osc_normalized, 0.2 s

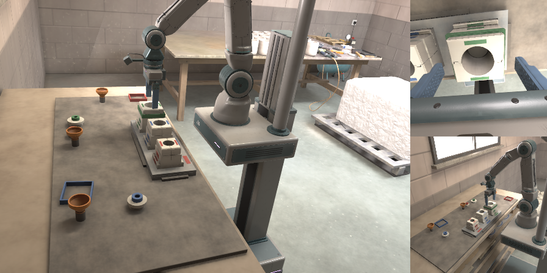R 387 -21 146, 0 0 -100, -5 -100 0, 106. Base. Camera 698 1131 614, -38 -81 -45, -92 38 10

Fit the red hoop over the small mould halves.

[-0.012, -0.159, 0.036, -0.001, -0.004, -0.187, -0.74, 0.000, 0.000, 0.000]
